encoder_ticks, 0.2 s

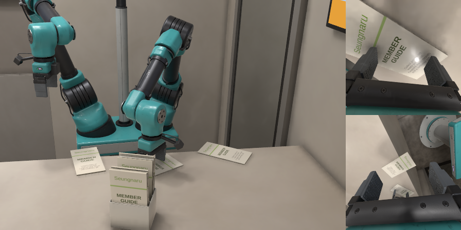R joints -12 -1 114 -21 73 -54, 421 -323 255, -1 -1 -100, -96 28 0, 94. L joints -27 44 98 -23 51 88, 616 17 26, -1 0 -100, 70 -72 -1, 94. Camera 1820 -218 733, -89 23 -39, 24 97 2
1907,2033,3350,1810,2878,1436,94,1743,2546,3158,1787,2631,3045,94

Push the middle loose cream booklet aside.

1907,2033,3350,1810,2878,1436,94,1746,2552,3163,1783,2620,3049,94
